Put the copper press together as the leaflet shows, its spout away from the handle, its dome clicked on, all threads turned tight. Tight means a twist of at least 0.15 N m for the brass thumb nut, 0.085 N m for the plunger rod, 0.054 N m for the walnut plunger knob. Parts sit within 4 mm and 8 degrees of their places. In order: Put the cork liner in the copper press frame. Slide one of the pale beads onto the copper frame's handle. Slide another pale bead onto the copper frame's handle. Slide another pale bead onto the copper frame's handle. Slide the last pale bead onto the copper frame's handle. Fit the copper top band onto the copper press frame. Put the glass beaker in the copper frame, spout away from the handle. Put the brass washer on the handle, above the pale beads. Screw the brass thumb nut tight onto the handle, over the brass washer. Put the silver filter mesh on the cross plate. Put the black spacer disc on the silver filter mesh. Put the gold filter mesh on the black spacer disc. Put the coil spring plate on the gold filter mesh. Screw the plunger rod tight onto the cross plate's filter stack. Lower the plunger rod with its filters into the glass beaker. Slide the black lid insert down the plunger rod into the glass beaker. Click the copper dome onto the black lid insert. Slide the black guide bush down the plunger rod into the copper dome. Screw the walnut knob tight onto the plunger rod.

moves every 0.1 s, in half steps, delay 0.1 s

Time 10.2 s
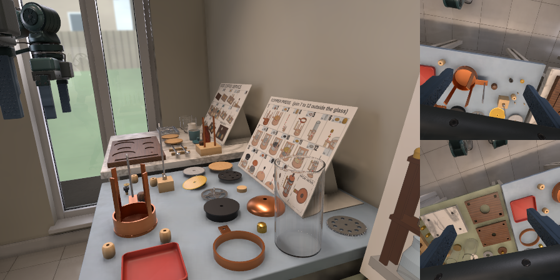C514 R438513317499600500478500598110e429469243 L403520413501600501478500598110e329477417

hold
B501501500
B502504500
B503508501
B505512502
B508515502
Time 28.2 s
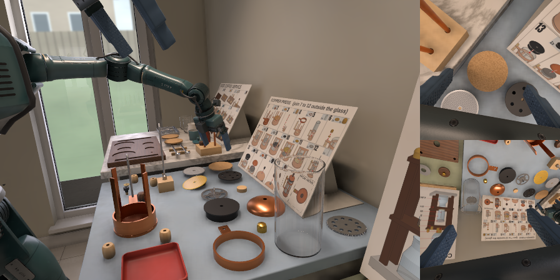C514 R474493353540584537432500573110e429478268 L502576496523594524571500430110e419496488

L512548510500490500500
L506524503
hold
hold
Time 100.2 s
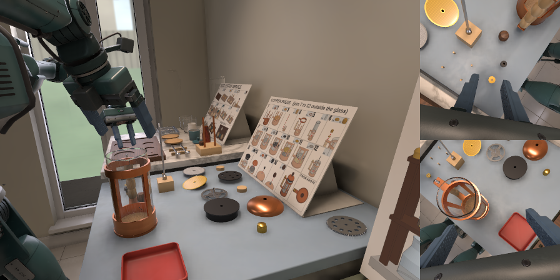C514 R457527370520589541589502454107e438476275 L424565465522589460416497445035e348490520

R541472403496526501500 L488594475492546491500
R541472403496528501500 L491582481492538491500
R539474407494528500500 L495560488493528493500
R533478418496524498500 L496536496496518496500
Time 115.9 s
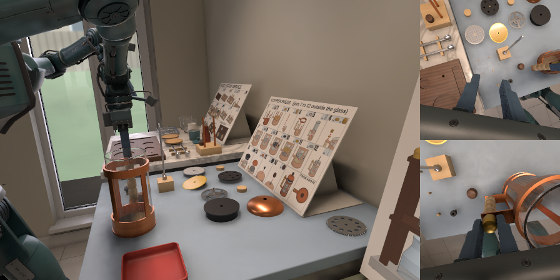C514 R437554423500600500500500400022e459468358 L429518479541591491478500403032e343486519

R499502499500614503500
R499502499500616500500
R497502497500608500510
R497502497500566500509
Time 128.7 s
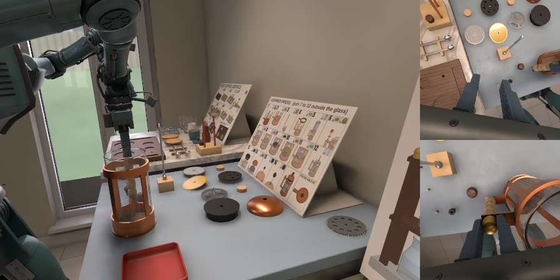C514 R437554423500600500504500400022e459469358 L429518479541591491478501403032e343486519

R499500499501620501500
R499500499501620501500e488476508
R499500501501610501510
R499500501500570500500
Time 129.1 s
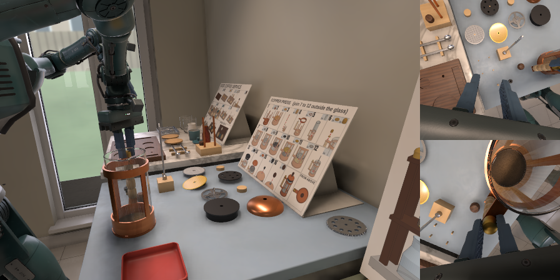C514 R437555423500600500426500433022e457464359 L429518479541591491478500403032e343486519

hold
R501500499
R501500499500492500500
R500500500500450500500
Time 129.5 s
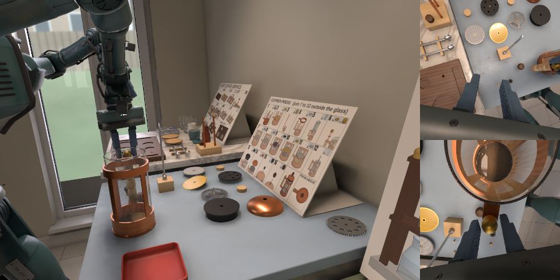C514 R437555423500600500420500440032e457464359 L429518479541591491478501403032e343486519

R500500500500406500500
R501500501500384500500
R500500500500380500500
R500500500499380499500
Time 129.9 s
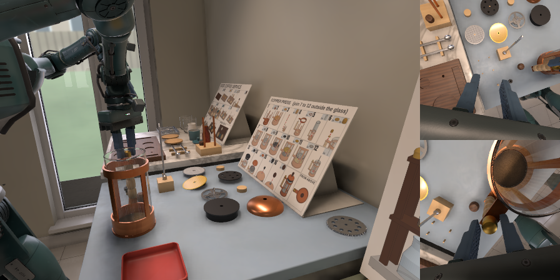C514 R437555423500600500475500403032e459469358 L429518479541591491478501403032e343486519

R500502500499380499500
R501500501499382499500
R503500500500382500500
R501500499500382500500e504512496
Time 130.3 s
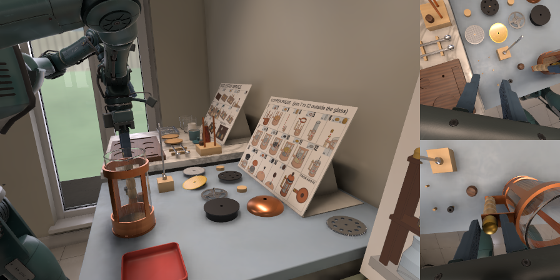C514 R437555423501600499560499420032e461473357 L429518479541591491478501403032e343486519

R500500500500380500500
R499500501499380499500
R500500500499380499500
R500500500500380500500
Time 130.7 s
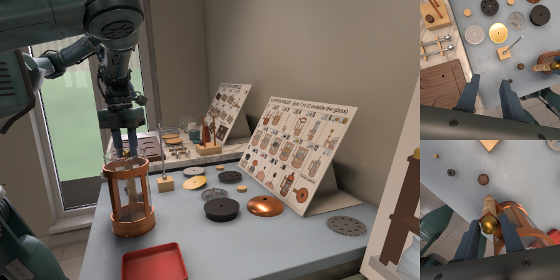C514 R437555423501600500600499509032e462476356 L429518479541591491478500403032e343486519

R500500500500380500500
R500500500500382500500e501506499
R500500500500382500500
R500500500499380499500
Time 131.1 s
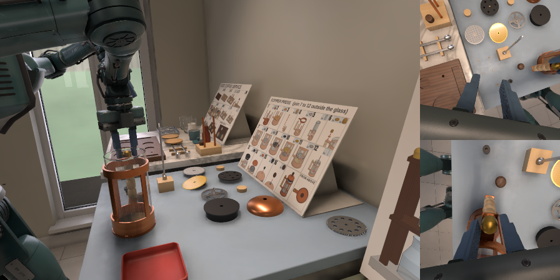C514 R437554423500600500565500576032e462478355 L429517479541591491478501403032e343486519

R500500500499380499500
R500500500500382500500
R500502500500380500500
R500500500499380499500
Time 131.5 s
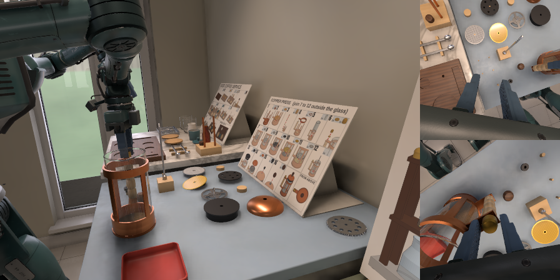C514 R437555423500600501480499598032e463480354 L429518479541591491478500403032e343486519

R500500500499382499500e500500500
R500500500499382499500
R500500500499380499500
R500500500500380500500
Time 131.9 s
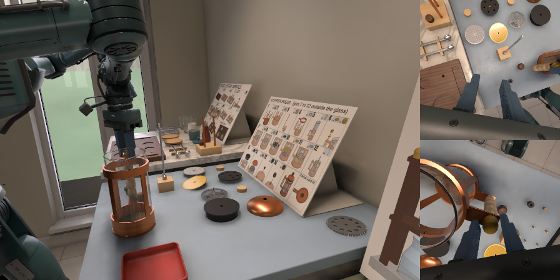C514 R437555423500600500411500546032e463481354 L429518479541591491478501403032e343486519

R500500500500390500481
R500500500499430499500
hold
hold
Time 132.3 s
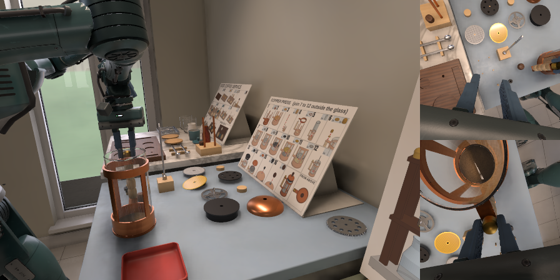C514 R437555423500600500401500483022e463483354 L429518479541591491478501403032e343486519

R499500499500500500500
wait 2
R500500500500550500500
R500500500501600501500
R500500500501618501500e499490501
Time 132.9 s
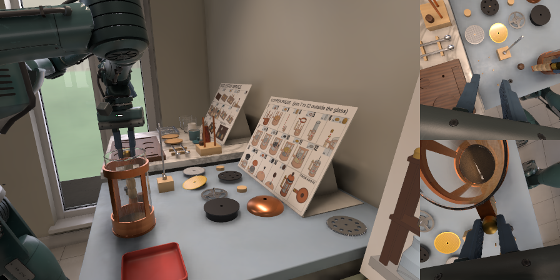C514 R437555423500600500400500508022e463482354 L429518479541591491478501403032e343486519

R500500500501618501500
R500500500501620501500
R500500500501620501500
R500500500501620501500e497488503
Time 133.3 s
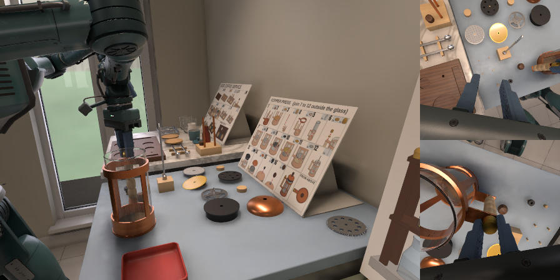C514 R437555423500600500444500583022e463481355 L429518479541591491478501403032e343486519

R500500500501620501500
R500500500501620501500
R500500500501618501500
R500500500503620500500
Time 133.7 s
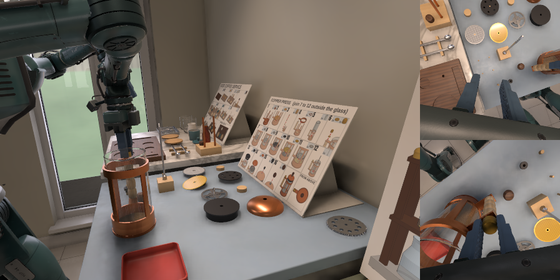C514 R437555423500600500540500592022e462478355 L429518479541591491478501403032e343486519

R500500500503620500500
R500500500503618500500e497488503
R501500499500618500500
R501500499500620500500
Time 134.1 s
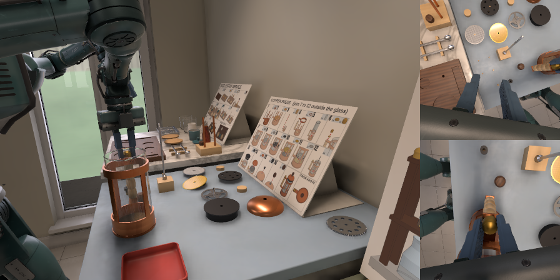C514 R437555423500600500593500537022e462476356 L429517479541591491478501403032e343486519

R501500499500620500500e496484504
R501500499500620500500
R500500500500620500500
R500500500501620501500
